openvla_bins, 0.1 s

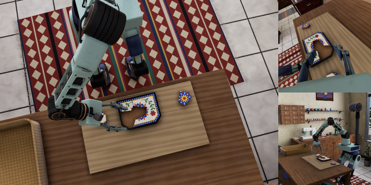R -71 108 970, 73 20 65, -5 97 -24, 73. Camera 1062, 1 -24 -97

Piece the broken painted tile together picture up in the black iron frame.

117 127 129 128 131 141 135
